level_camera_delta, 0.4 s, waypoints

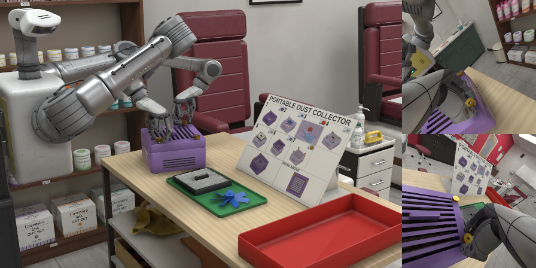R -155 533 1621, 0 100 0, 91 0 -42, 27, tips 15 27 134, 25 68 135, 6 71 135, -11 44 64. L -72 534 1834, 0 100 1, 97 0 25, 17, tips 16 -34 134, 25 -67 135, 6 -69 135, -11 -45 64. Base. Camera 669, 0 31 95, 100 1 0

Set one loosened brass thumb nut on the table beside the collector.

R499502500500585500493t500507499i500497500m501496499r500500507 L500500501499414500485t500488496i499507498m500506498r500499497 B500500500
